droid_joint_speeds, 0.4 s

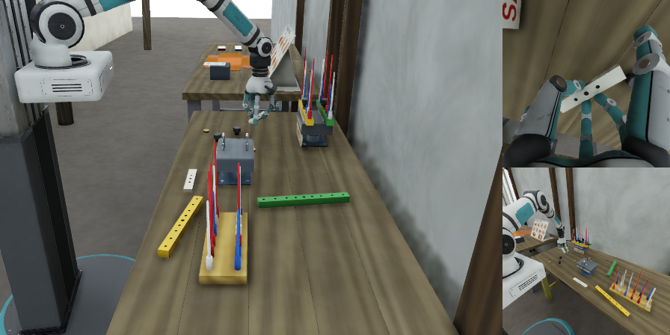R joints -23 62 70 0 48 -121, 666 262 63, 0 0 -100, -81 58 0, 25, tips 0 -18 146, 98 -32 140, 13 18 146, -13 18 146, -98 -32 140. Torso joints 714. Base. Camera 361 -1269 561, 16 89 -42, 98 -17 2

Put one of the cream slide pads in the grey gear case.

[0.13, -0.24, 0.36, 0.00, -0.13, 0.60, 0.93, 0.000, 0.000, 0.000, -0.013, 0.005, 0.006, 0.000, 0.000, 0.000, 0.000, 0.000, 0.000, 0.013, 0.005, 0.006, 0.000, 0.000, 0.000, 0.000]
